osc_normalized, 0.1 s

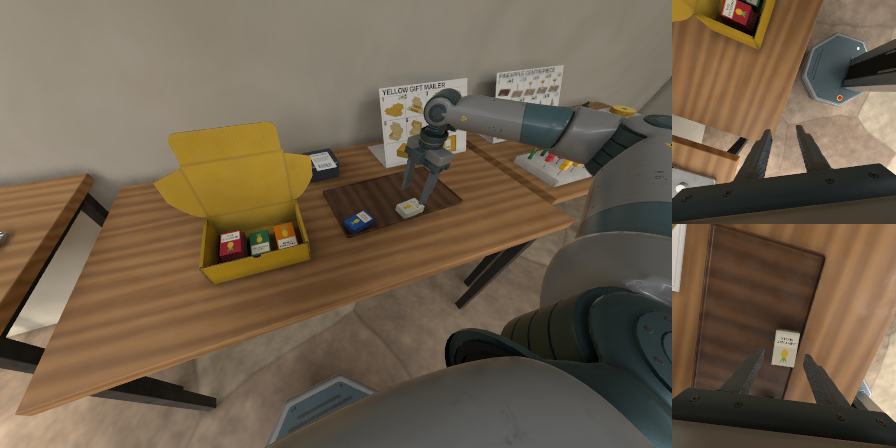R 545 -486 85, 0 1 -100, -100 -8 0, 72. L 369 345 261, 0 0 -100, -91 -41 0, 45. Base. Head -23 47. Camera 127 -32 551, 62 -27 -74, -39 -92 0

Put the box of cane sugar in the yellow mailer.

[0.000, 0.000, 0.000, 0.000, 0.000, 0.000, -0.13, 0.000, 0.000, 0.000, 0.000, 0.000, 0.000, 0.30, 0.000, 0.000, 0.000, 0.000, 0.000]
